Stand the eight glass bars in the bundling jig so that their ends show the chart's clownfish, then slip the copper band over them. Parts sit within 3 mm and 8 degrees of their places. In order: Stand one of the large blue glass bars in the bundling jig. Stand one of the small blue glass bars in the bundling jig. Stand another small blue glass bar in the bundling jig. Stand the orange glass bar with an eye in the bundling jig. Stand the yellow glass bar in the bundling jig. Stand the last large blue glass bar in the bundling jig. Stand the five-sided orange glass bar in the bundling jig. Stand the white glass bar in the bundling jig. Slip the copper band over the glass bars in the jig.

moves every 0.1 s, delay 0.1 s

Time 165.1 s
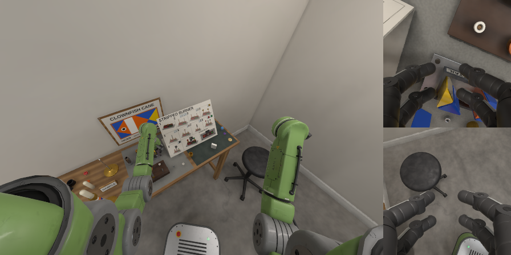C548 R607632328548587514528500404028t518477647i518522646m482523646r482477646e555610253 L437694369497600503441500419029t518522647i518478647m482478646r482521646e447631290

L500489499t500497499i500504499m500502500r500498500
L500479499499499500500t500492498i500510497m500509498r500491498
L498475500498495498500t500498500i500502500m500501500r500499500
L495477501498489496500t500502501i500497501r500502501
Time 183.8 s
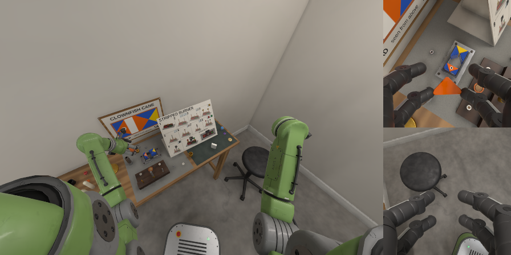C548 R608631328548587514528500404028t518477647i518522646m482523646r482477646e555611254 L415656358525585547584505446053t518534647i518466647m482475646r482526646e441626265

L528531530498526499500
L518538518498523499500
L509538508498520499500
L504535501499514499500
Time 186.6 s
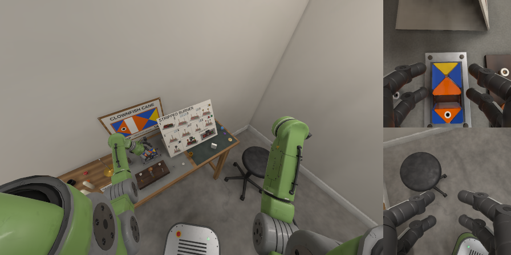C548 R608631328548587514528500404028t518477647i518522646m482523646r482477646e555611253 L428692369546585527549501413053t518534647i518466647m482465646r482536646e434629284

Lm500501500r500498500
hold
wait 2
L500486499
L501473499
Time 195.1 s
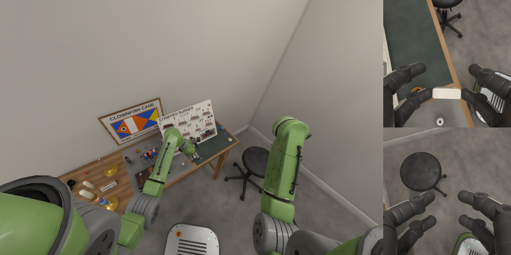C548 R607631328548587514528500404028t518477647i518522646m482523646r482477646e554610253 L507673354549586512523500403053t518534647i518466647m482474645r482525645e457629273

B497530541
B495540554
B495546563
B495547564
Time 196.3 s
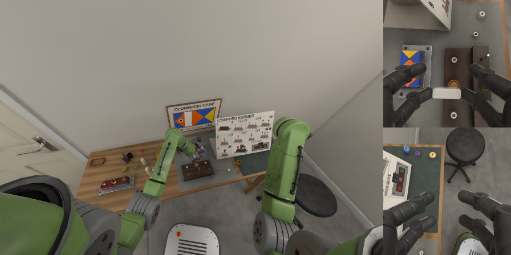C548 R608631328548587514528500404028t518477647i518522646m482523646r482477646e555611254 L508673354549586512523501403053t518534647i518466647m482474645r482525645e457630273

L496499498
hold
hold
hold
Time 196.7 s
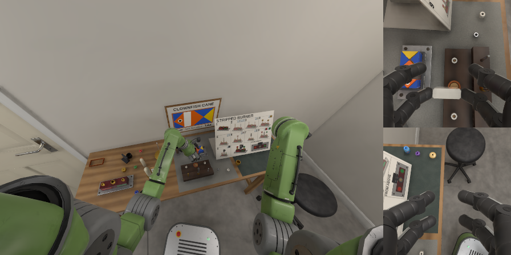C548 R607631328548586514528500404028t518477647i518522646m482523646r482477646e555610253 L507673354549586512523501403053t518534647i518466647m482474645r482525645e457630272

hold
L502499511
L502499523
L503500532500499500500
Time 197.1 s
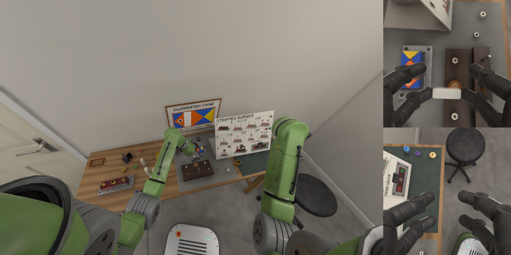C548 R607631328548587514528500404028t518477647i518522646m482523646r482477646e554610254 L507673356549586512523501403053t518534647i518466647m482474645r482525645e457629275

L503502536
L502503534
L502505527
L502509516
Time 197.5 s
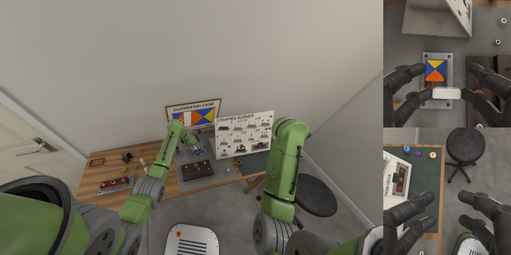C548 R607631328548587514528500404028t518477647i518522646m482523646r482477646e554610253 L509674371549586512523500403053t518534647i518466647m482474645r482525645e460625288

L500512506501499500500
L499508500
hold
hold
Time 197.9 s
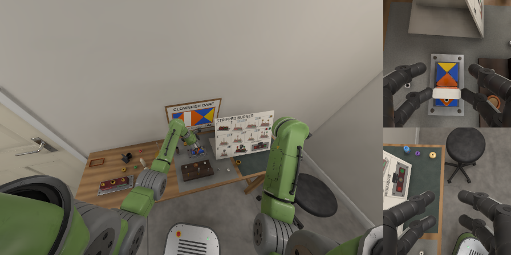C548 R607631328548587514528500404028t518477647i518522646m482523646r482477646e554610253 L509679376549586512524500403053t518534647i518466647m482474645r482525645e461625292

hold
hold
L499501498
L499502498
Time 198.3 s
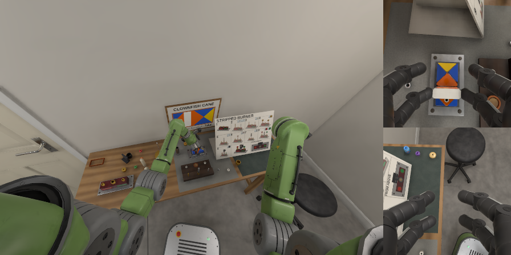C548 R607631328548587514528500404028t518477647i518522646m482523646r482477646e554610253 L510679376549586513524501403053t518534647i518466647m482474645r482525645e461625292

L499503498
L499502498
L499503499
L499504499
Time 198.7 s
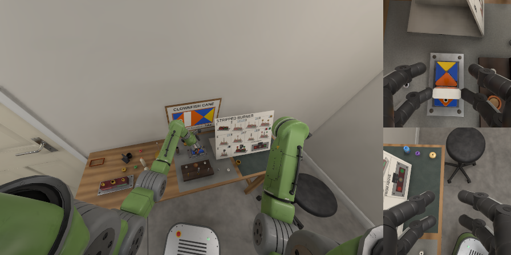C548 R607631328548587514528500404028t518477647i518522646m482523646r482477646e554610253 L509680375549586513524501403053t518534647i518466647m482474645r482525645e461625292

L499504499
L499504499
L500504499
L500504499
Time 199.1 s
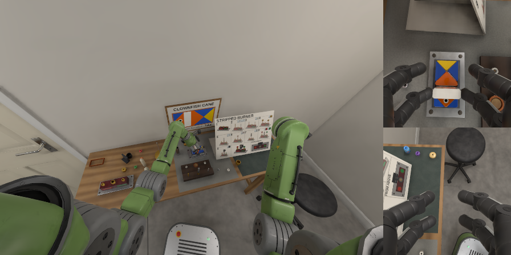C548 R607631328548587514528500404028t518477647i518522646m482523646r482477646e554610253 L509683375549586513524501403053t518534647i518466647m482474645r482525645e461626292

L500504499
L499505499
L499505499
L499505499
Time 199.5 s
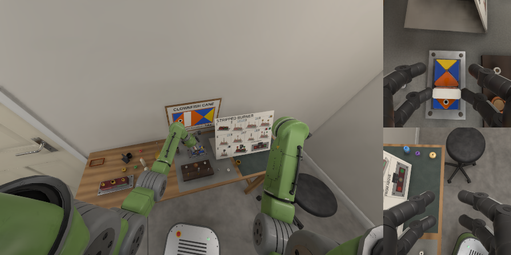C548 R607631328548587514528500404028t518477647i518522646m482523646r482477646e554610253 L509685375549586513524501403053t518534647i518466647m482474645r482525645e461626292

L500505499
L500505499
L499504499
L499504499
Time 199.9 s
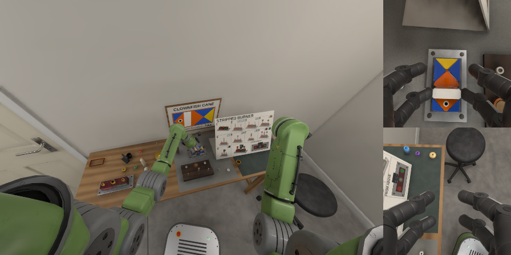C548 R607631328548587514528500404028t518477647i518522646m482523646r482477646e554610253 L509688375549586513524501403053t518534647i518466647m482474645r482525645e461627292

L499505499
L500505498
L500504499
L500504499
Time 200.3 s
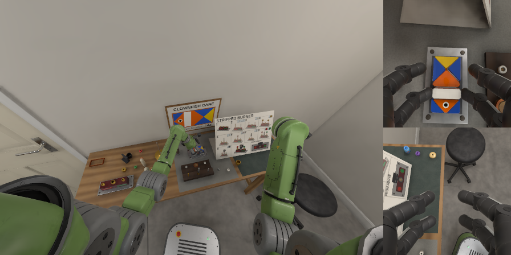C548 R607631328548587514528500404028t518477647i518522646m482523646r482477646e554610253 L509690375549586513524501403053t518534647i518466647m482474646r482525645e461627292

L499504499
hold
L499500499
L500500499
hold
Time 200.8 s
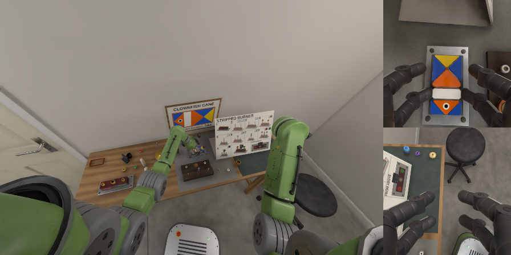C548 R607631328548587514528500404028t518477647i518522646m482523646r482477646e554610253 L509692375549586513524501403053t518534647i518466647m482474646r482525645e461627293

hold
hold
Lm500491500r500509500
hold
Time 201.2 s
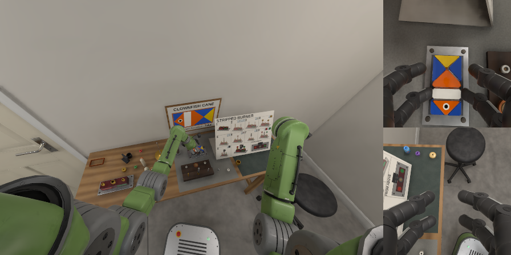C548 R607631328548587514528500404028t518477647i518522646m482523646r482477646e554610253 L509692376549586513524501403053t518534647i518466647m482474645r482525645e461627293

Lm500490500r500509500
Lm500491500r500507500
Lm500496501r500502501
Lm500499501
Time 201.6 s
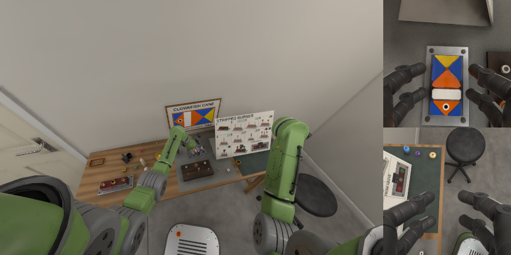C548 R607631328548587514528500404028t518477647i518522646m482523646r482477646e554610253 L509692375549586513524501403053t518534647i518466647m482464646r482535645e461627293

Lm500502501
hold
Lm500501500r500499500
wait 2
L499486499t500506500i500494500m500496500r500506500
L499471499500499500500t500512500i500489500m500490500r500511500
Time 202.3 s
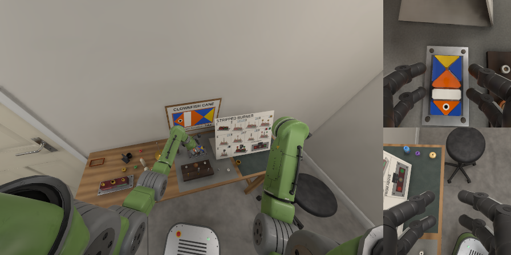C548 R607631328548587514528500404028t518477647i518522646m482523646r482477646e554610253 L509691375549586513524500403053t518535647i518465647m482464647r482535646e461627293

L499459499500496500500t500516500i500484500m500485500r500516500
L498452499500492500500t500517500i500482500m500483500r500517500
L491446498501489499500t500512500i500486500m500487500r500514500
L482444497501488499500r500508500
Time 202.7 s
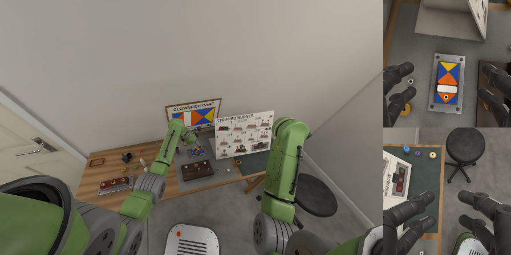C548 R607631328548587514528500404028t518477647i518522646m482523646r482477646e554610253 L508673376548586518533501406091t518554647i518447647m482447647r482553647e461625290

L468451496501488499500e490495489
L456461495501488499500
L446474495501488500500m500499500
L441485495501488500500
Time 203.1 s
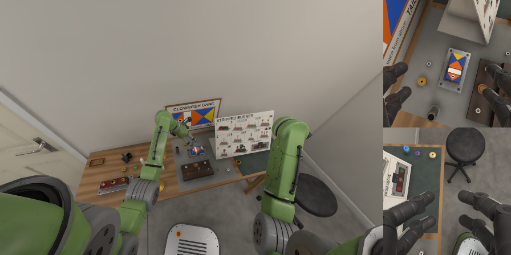C548 R607631328548587514528500404028t518477647i518522646m482523646r482477646e554610254 L493653374545584529550503413100t518558647i518442647m482443647r482558647e456622284

L438494494500488500500
L438498493500488500500
L438500493500488501500
L438500493500487501500
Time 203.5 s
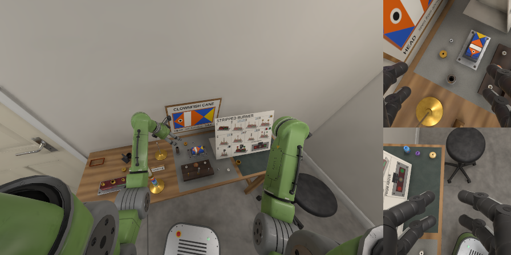C548 R608631328548587514528500404028t518477647i518522646m482523646r482477646e555610254 L466650372539584538565504424100t518558647i518442647m482442647r482558647e450622277

L438500493500487501500
L438501493500488501500e487502496
L438500494500488501500e487502499
Re500500501 L438500494500487501500e486501502
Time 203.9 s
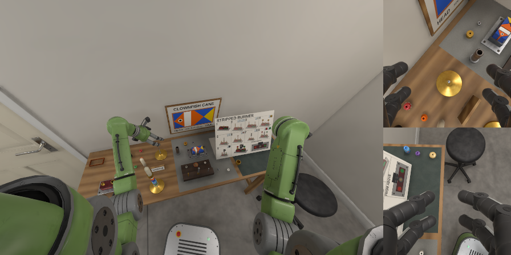C548 R607631328548587514528500404028t518477647i518522646m482523646r482477646e555610254 L439650370531584544578504437100t518558647i518442647m482442647r482558647e444622273

L437500493500487501500
L437500492500487501500
L438500493500487501500
L438499493500487501500
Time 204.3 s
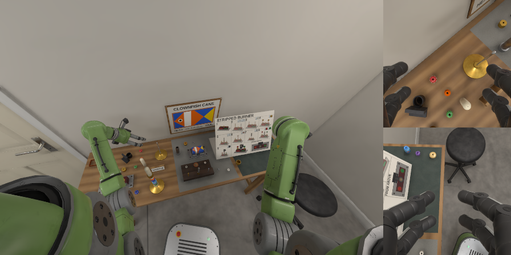C548 R608631328548587514528500404028t518477647i518522646m482523646r482477646e555610254 L411650367522584549588504453100t518558647i518442647m482442647r482558647e438622274

L438499493500487501500
L438500493500487501500
L438500493500487501500
L438500493500487501500
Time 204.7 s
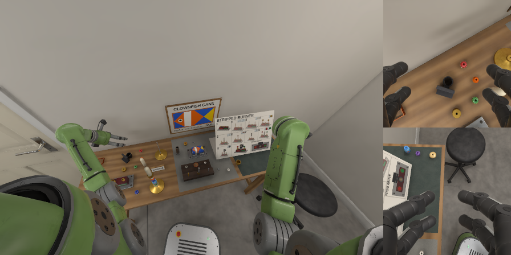C548 R608631328548587514528500404028t518477647i518522646m482523646r482477646e555610254 L384650365513584552596504471100t518558647i518442647m482442647r482558647e428619277

Re500499501 L438500492500487501500e471494508
L438502492500487501500
L439508493500487500500
L442516493499487500500
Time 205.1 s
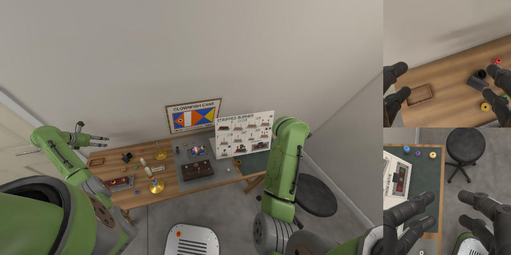C548 R608631328548587514528500404028t518477647i518522646m482523646r482477646e555610254 L357652362503584554599503489100t518558647i518442647m482442647r482558647e415616281

L450528494498487499500
L461538495498487499500
L475542496498489500500
L487542497499490500500
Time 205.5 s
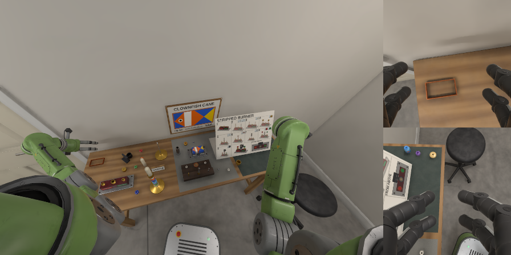C548 R608631328548586514528500404028t518477647i518522646m482523646r482477646e555610254 L337665360497586551600499507100t518558647i518442647m482442647r482558647e403612284

L495538498500491501500
L500532498500493501500
L501524499500495501500
L501518499500496501500
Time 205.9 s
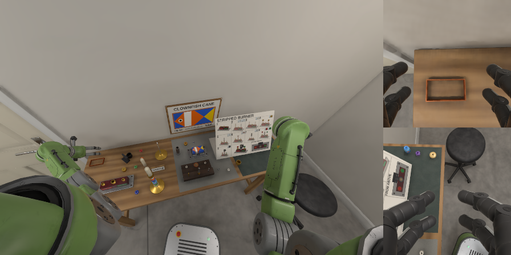C548 R608631328548587514528500404028t518477647i518522646m482523646r482477646e555610254 L334681360492587549598499518100t518558647i518442647m482442647r482558647e402615285

L501509499
L501502499
hold
hold
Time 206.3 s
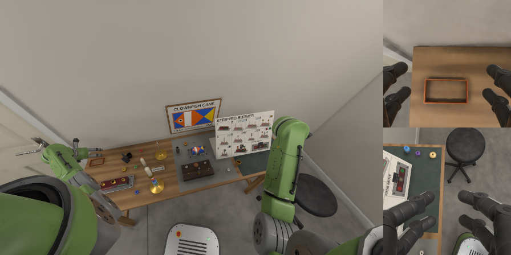C548 R608631328548586514528500404028t518477647i518522646m482523646r482477646e555610254 L334685360490586549598499521100t518558647i518442647m482442647r482558647e402616285

hold
hold
L502499498
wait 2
L501498499
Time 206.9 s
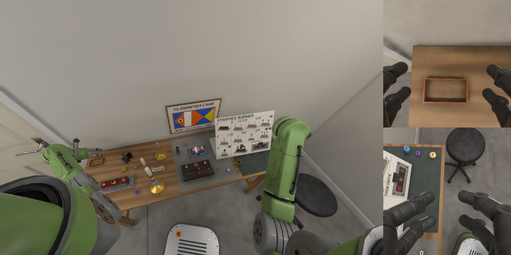C548 R608631328548586514528500404028t518477647i518522646m482523646r482477646e555610254 L334685360490586549598500521100t518558647i518442647m482442647r482558647e403616285

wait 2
L501509498
L501520497
L501526496
L500525498
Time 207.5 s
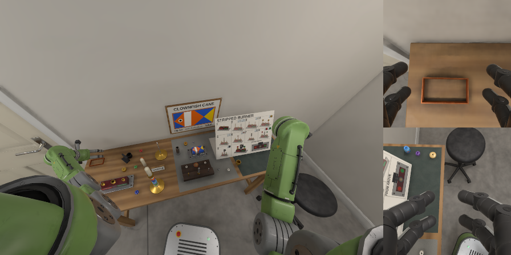C548 R608631328548587514528500404028t518477647i518522646m482523646r482477646e555610254 L334690359490587549598499521100t518558647i518442647m482442647r482558647e402617286

L501520498
L501513499
L501506499
hold
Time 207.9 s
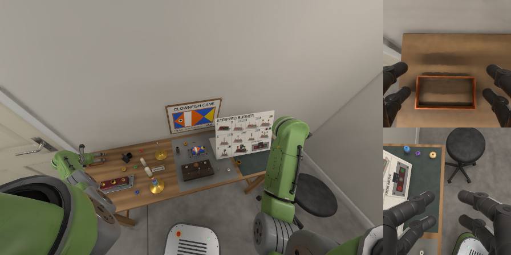C548 R608631328548586514528500404028t518477647i518522646m482523646r482477646e555610254 L334699359490587549598499521100t518558647i518442647m482442647r482558647e400616287

hold
hold
hold
L500499499m500515501r500485501
Lm500516501r500484501
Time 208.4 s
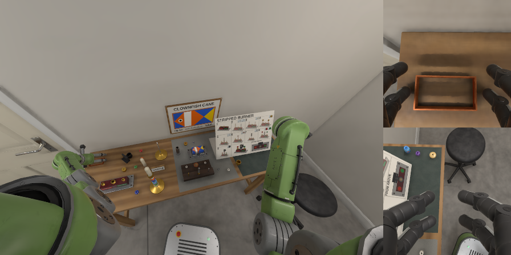C548 R608631328548586514528500404028t518477647i518522646m482523646r482477646e555610254 L334700359490586549598500521100t518558647i518442647m482442647r482557647e400616287

Lm500516501r500484501
Lm500516500r500484500
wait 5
L501486498
L501471499
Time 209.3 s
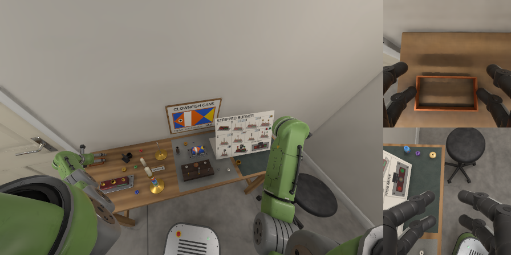C548 R608631328548586514528500404028t518477647i518522646m482523646r482477646e555610254 L334700359490586549598500521100t518558647i518442647m482451648r482549648e399616287

L501457499
L502449499
L504442500e507495496
L508439501
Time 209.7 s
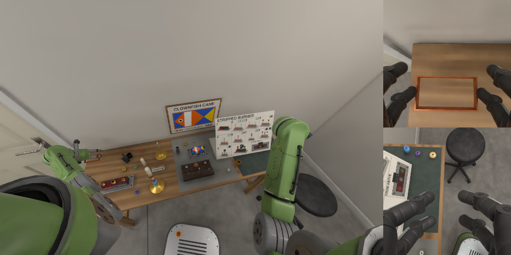C548 R608631328548586514528500404028t518477647i518522646m482523646r482477646e555610254 L334683359489586549598500521100t518558647i518442647m482451648r482549648e404617284

L518441501501500500500
L529446503
L542457505
L552469505
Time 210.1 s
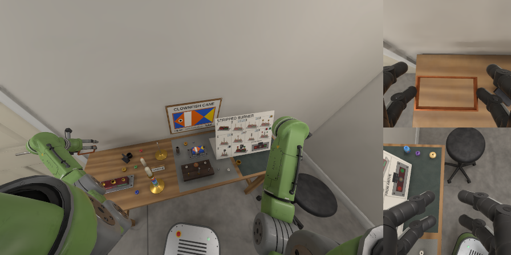C548 R608631328548586514528500404028t518477647i518522646m482523646r482477646e555611254 L342659360488586550598501522100t518558647i518442647m482451648r482549648e410615282

L559482506500500499500
L562491507499500499500
L562496507e532510491
L562498507e530510490
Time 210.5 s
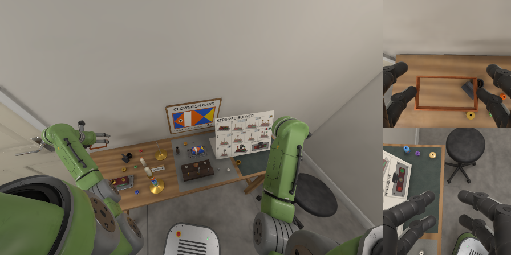C548 R608631328548586514528500404028t518477647i518522646m482523646r482477646e555610254 L366650362488586549597501522100t518558647i518442647m482451648r482549648e425618278

L562500507500500498500e528508488
L563500506e526506488
L563499506e524505489
L563499507e521503491
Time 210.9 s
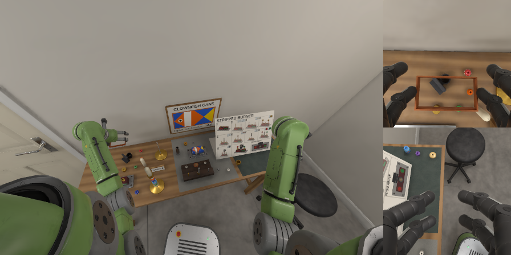C548 R608631328548586514528500404028t518477647i518522646m482523646r482477646e555611254 L393650365488586549597500523100t518558647i518442647m482451648r482549648e438622273

L563500507e518503492
L562499506e516502494
L562499506
L562500506
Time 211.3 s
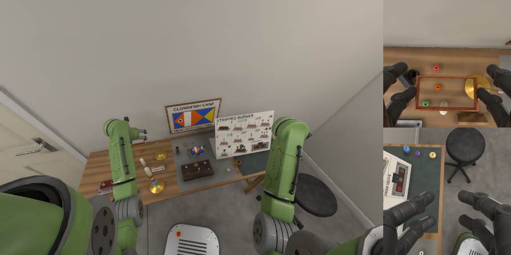C548 R607631328548587514528500404028t518477647i518522646m482523646r482477646e555611254 L420650369488586549597500523100t518558647i518442647m482451648r482549648e446624269

L561500506
L561499506
L561499506500500499500
L561500506
